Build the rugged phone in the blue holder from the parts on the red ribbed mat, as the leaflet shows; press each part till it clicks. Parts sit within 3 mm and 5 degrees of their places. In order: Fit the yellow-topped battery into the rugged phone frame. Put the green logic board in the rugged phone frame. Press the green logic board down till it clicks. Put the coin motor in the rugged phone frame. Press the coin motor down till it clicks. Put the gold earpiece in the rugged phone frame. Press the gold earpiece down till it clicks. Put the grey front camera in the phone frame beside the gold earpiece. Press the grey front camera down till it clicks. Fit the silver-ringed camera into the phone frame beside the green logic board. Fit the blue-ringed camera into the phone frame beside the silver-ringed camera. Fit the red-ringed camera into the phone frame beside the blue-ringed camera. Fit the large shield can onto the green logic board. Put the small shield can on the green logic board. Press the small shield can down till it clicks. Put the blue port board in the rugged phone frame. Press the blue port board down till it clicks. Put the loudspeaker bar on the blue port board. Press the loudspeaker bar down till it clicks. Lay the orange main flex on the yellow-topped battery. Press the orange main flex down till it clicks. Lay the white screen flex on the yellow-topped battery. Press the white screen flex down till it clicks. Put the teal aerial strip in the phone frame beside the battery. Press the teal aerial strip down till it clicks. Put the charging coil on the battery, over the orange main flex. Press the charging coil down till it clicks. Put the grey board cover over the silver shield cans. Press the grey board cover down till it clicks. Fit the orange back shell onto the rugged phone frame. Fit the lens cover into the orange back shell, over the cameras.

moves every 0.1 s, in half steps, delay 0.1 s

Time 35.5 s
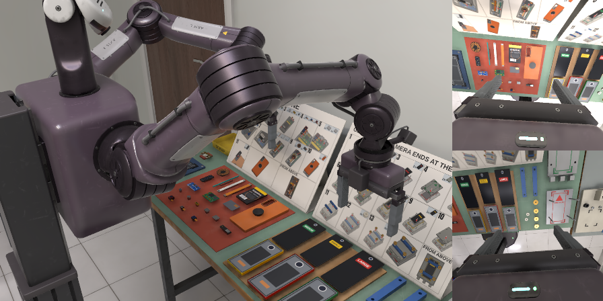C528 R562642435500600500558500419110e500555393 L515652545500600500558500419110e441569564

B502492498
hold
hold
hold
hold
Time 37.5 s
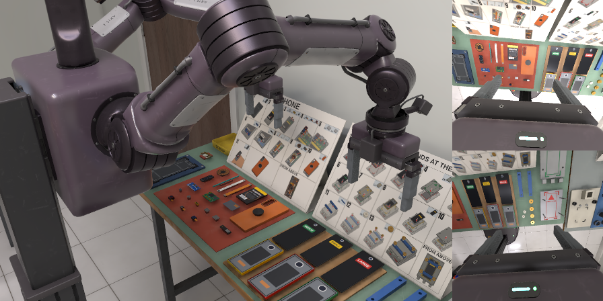C528 R564625433500600500558500418110e503539390 L517635542500600500558500418110e445553560

R496458499e506460506 L496460499e505464496
R496460499e506460506 L496460499e505464496
R496458499e506460506 L496458502e505462496
R497458501e506460506 L497458501e505462496
R497458501e506460506 L497460501e505464496
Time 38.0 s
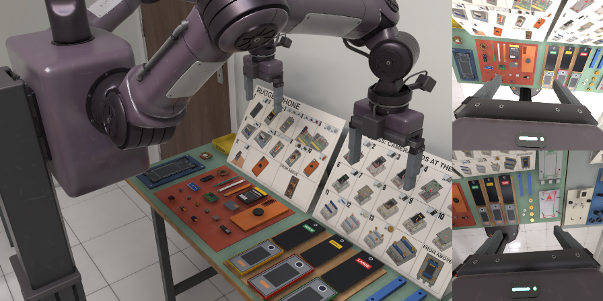C528 R564613432500600500558500418110e502528390 L517623542500600500558500418110e445542560

R496460499e506460506 L496460499e505464496
R496458499e506460506 L496458499e505462496
R496462502e508462505 L496464499e507464497
R496472502e509466504 L496474502e508470498
R496486499 L496486502
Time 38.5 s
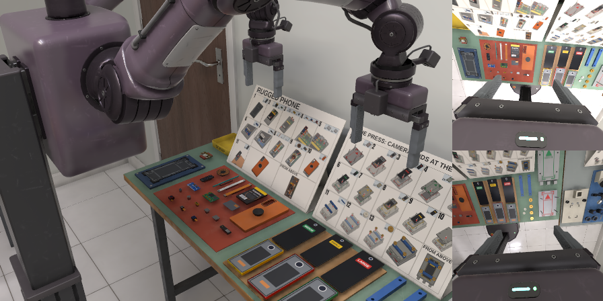C528 R564603433500600500558500418110e503517390 L517612542500600500558500418110e445531560

hold
hold
hold
hold
hold
L496500499
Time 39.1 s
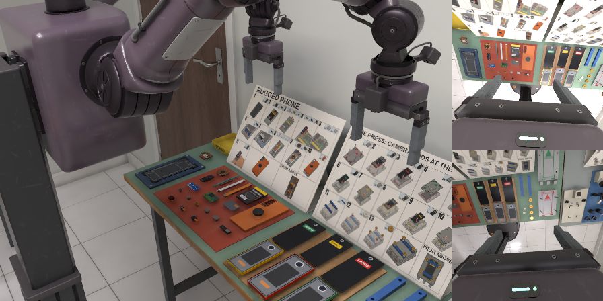C528 R564602432500600500558500418110e503515389 L518612542500600500558500418110e445528561

L497504498498502499500
L496510495496508499500
L495516492494512498500
L495524490492516497500
L495530485491520496500e505530518
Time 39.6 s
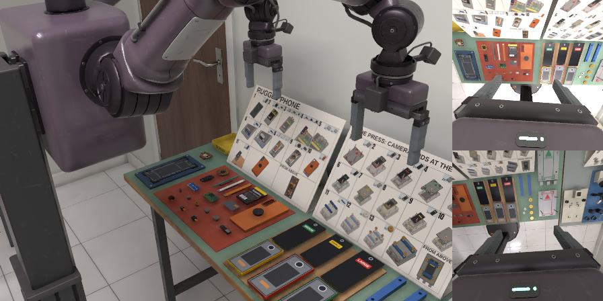C528 R564602432500600500558500418110e503515389 L517615541500600497552497415110e445530562

L495536482489524495500e505540522
L494542480485528493500e501542524
L495546475484530492500e497546527
L494548472482532488500e496554528
L494550470481534485500e492560531
